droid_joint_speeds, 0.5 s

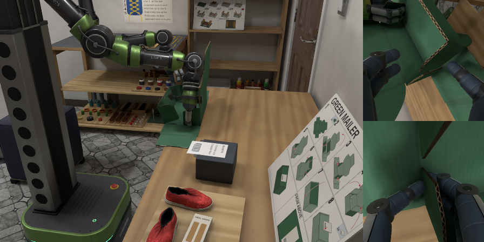R joints -14 32 49 -26 -90 -76, 619 -106 818, -4 21 -98, -1 98 21, 0, tips 0 -5 142, 12 9 147, -12 9 146. L joints 4 -3 101 11 -88 -59, 532 133 889, 49 -66 -57, -28 50 -82, 66, tips 0 43 145, 12 -41 147, -12 -41 147. Torso joints 695. Base. Camera 795 -1217 1378, -17 88 -44, 98 18 -1

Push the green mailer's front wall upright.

[0.00, 0.01, -0.01, 0.00, 0.01, 0.00, 1.00, 0.000, 0.000, 0.000, 0.000, 0.000, 0.000, 0.000, 0.000, 0.000, -0.30, -0.25, 0.22, -0.10, 0.12, 0.81, 0.48, 0.000, 0.000, 0.000, 0.000, 0.000, 0.000, 0.000, 0.000, 0.000, 0.000, 0.000, 0.000, 0.000]
